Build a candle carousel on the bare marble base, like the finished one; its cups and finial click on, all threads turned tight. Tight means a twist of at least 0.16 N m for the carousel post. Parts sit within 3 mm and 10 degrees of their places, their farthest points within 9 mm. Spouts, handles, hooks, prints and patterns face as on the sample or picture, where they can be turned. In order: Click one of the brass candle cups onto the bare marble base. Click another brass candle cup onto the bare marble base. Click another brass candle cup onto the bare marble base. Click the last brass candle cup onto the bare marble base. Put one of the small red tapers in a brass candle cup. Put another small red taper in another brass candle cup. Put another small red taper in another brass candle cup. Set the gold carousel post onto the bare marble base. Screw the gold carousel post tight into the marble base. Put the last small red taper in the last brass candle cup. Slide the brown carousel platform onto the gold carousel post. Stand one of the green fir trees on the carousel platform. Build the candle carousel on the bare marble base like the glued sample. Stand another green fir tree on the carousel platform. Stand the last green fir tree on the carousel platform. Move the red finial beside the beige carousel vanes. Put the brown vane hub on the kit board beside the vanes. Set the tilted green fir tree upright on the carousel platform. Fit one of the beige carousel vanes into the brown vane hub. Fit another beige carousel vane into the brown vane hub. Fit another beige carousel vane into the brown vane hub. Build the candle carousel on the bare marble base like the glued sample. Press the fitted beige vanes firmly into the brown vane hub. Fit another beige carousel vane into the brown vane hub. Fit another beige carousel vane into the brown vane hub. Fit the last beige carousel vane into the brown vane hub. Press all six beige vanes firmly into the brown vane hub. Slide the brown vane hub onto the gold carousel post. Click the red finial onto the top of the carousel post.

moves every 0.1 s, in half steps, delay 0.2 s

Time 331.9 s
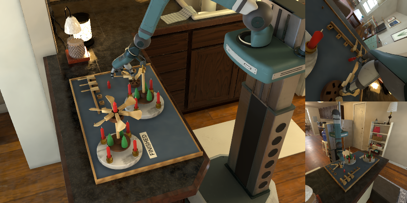C540 R462755607503597524401505491055t515499625i515593626m507544563e529623591

hold
R500500500500500500500
hold
hold
Rt499515501m500501499
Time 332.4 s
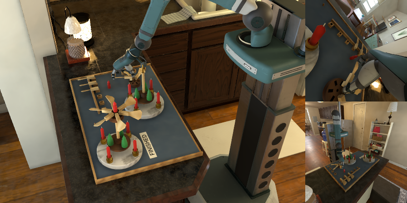C540 R463756608503597524401505491055t515499625i515593626m507544563e528624592

hold
hold
R498506499502498501500
R498510499504496500500
R500510500502496501500
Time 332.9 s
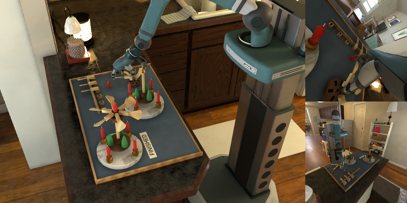C540 R463756608503597524401505491055t514499625i515593626m507545562e528624592

R500506500
R500506500
R500506500
hold
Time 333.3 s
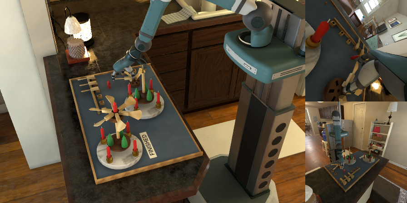C540 R462758608502597526401505489055t514499625i515593626m507545562e528626592

hold
R500502500
hold
hold
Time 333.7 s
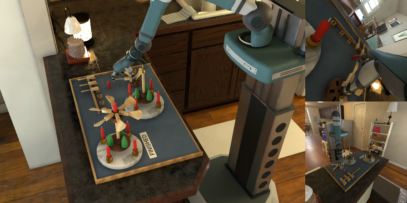C540 R462759608502597526401505489055t514499625i515593626m507545562e527627592

hold
R502504496506492505500t502522501i501479501
R504506493512486508500t502523500i501477500
R504510493510490507500t502524500i501476500
R502514496504496506500t502525500i501479500
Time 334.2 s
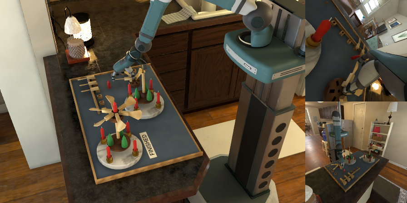C540 R462759607500596527401504487055t514499625i515593626m507545562e527627592

R503518499
R502518501
R500512500499500502500
hold
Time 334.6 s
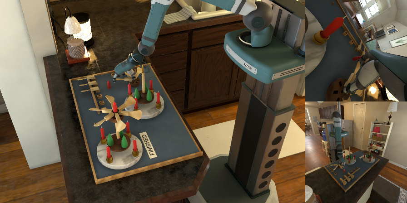C540 R463761607495595531402501482053t514499625i515589626m507545562e526628592

hold
R498502499499500497500t501512501i500490501
R496498498499500493500t501500500i500499500
R496498498498500495500t500498500i500502500
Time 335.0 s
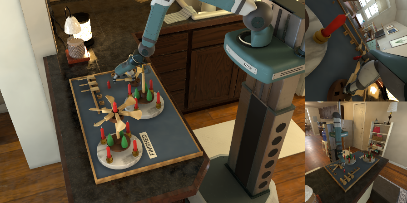C540 R463762607495595531402501482053t514499625i515589626m507545562e526629592

Rt499497500i500503500
Rt499498500
R500498500i500501500
R501494498499500497500
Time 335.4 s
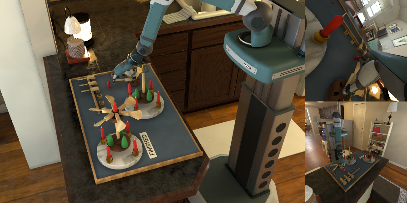C540 R463762607498595530402504482059t514495624i515593626m507545562e526629592

R501488498498500495500
R501476494499498488500t500502500
R503468490496498485500
R506472483497498487500
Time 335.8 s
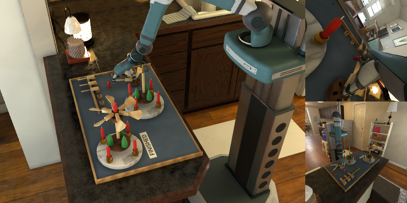C540 R463760606500595530402506482060t513494624i515594626m507545562e527627591

R512482477498496490500
R521496481t501499500i500504500m500499504
R527504491m500499505
R523506507500502500500m500499505
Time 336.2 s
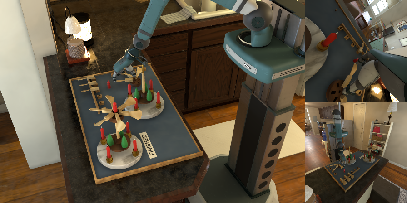C540 R465755603508596528403514480058t514496624i515594626m507545562e529622589

R512504524500506500500m500499503
R500502536498508499500
R490502542501508498500m500500501
R487500547500508500500
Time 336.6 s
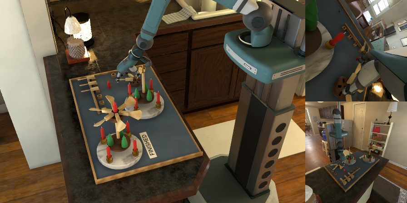C540 R469756604509596528403515481061t514495624i515598626m507544568e530621590

R489500548500508500500m500500501
R495500549500508500500m500500501
R500500549500508500500m500500502
R504500545500508500500i500501500
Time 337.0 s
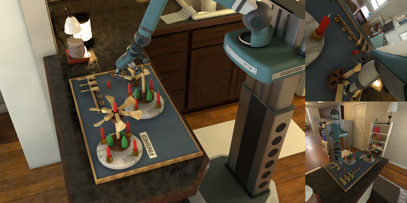C540 R467756613511596527402515487061t515495624i515598626m507544569e530623595

R508500538500508500500m500500502
R509500527500506500500
R505500516
R503500508m500500501
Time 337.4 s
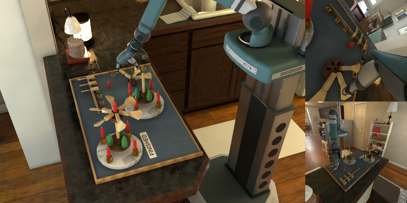C540 R468756622513596527401515493061t515495624i515599626m507544571e531624599

hold
Rt500499500m500500501
hold
Rm500500501
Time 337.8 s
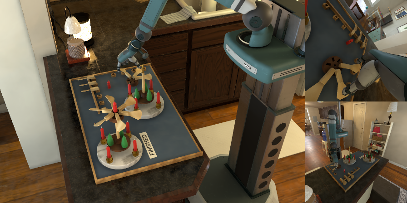C540 R468756624513595527401515494061t515495624i515599626m507543572e531624601

R500494500
R500486500m500500501
R496476498
R489470495
R477472484501496503500
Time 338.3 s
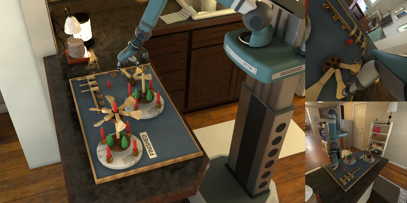C540 R468754624513595527401516494062t514494624i515599626m507543573e532623600

R464476473501492503500
R446478460503488504500
R433480451502486505500
R423484444502486505500
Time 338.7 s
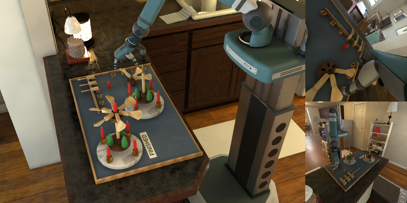C540 R464749621511596527401514491062t514494624i515599626m507543574e532620598

R420490442502486505500
R420502440502486505500
R420514440501486507500
R424524442501488507500
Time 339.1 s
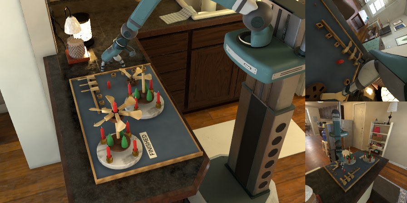C540 R448745610505595530402511481062t514494624i515599626m507543574e528624591

R429530446501488507500
R438532453502490505500
R450530461500492504500
R465526471500496504500
